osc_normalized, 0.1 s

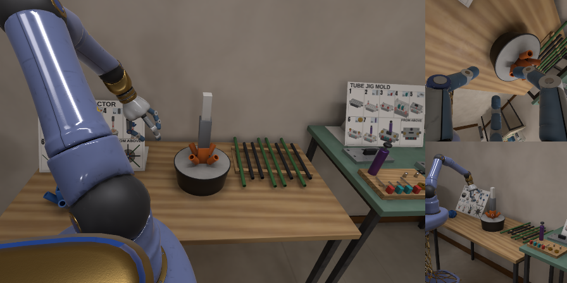R 551 -45 246, 2 -44 -90, -3 -90 44, 65, tips 0 -41 146, 34 20 146, -35 20 147. Base. Camera -218 -76 704, 82 -21 -53, -19 -98 8

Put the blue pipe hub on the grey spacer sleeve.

[-0.032, 0.161, -0.064, 0.075, -0.006, 0.024, 0.09, 0.000, 0.000, 0.000, 0.000, 0.000, 0.000, 0.000, 0.000, 0.000, 0.000, 0.000, 0.000]
